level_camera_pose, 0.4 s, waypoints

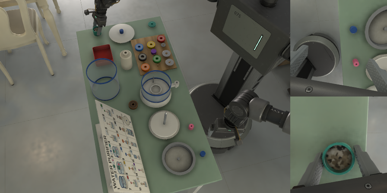R -316 1327 1239, -30 94 -16, -47 0 88, 56. L 348 1136 443, 0 100 0, -100 0 5, 110. Camera 2077, 0 87 49, 100 0 0
R421832560470594484453500588056 L587784361500600500400500505110

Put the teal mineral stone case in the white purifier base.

R421831560470594484453500588039
